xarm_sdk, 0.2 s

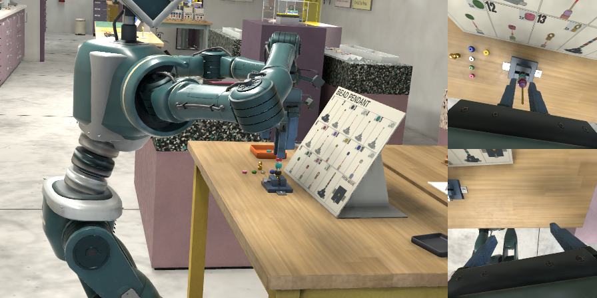R 297 -301 1054, 0 -1 -100, 0 -100 1, 110. L 446 -51 954, -1 0 -100, -22 -98 0, 26. Base. Camera -439 -1637 1383, 40 89 -23, 92 -40 6
right.set_servo_cartesian([297.2, -300.6, 1054.3, 179.6, 0.3, 0.0])
right.set_gripper_position(850)
left.set_servo_cartesian([445.8, -50.7, 954.1, 179.9, 0.4, -12.6])
left.set_gripper_position(199)
base.move(0.0, 0.0, 0.0)

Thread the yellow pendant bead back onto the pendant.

right.set_servo_cartesian([297.3, -300.7, 1054.3, 179.6, 0.3, 0.0])
left.set_servo_cartesian([445.8, -50.7, 982.6, 179.9, 0.3, -12.5])
base.move(0.0, -0.1, 0.0)
